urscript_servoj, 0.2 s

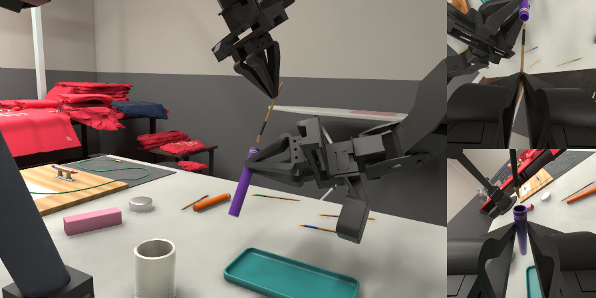R joints 41 16 119 101 57 83, 291 -44 135, -16 95 -27, 82 -2 -57, 14. L joints 60 27 53 0 69 30, 355 -41 245, 26 -45 -86, 54 80 -26, 3. Camera -141 -219 256, 87 45 -20, 47 -88 3
servoj([0.7213, 0.2740, 2.0770, 1.7700, 0.9936, 1.4433]) # right
rq_move(201) # right
servoj([1.0454, 0.4746, 0.9225, 0.0048, 1.2029, 0.5203]) # left
rq_move(245) # left

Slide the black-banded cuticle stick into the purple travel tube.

rq_move(218) # right
servoj([1.0504, 0.4669, 0.9478, 0.0017, 1.1854, 0.5262]) # left
rq_move(254) # left
